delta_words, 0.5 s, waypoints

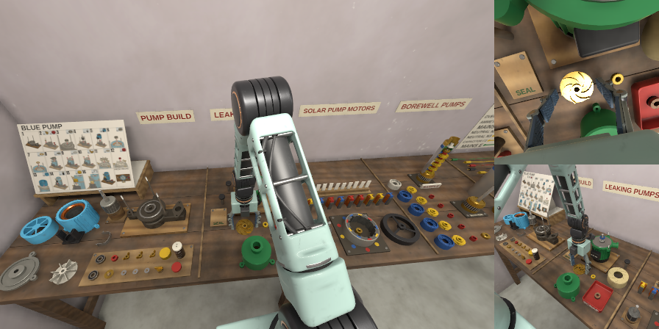R -11 758 470, 0 100 0, 100 0 10, 89. Base. Camera 779, 0 66 75, 100 0 0

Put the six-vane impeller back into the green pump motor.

R close 26 B500500500
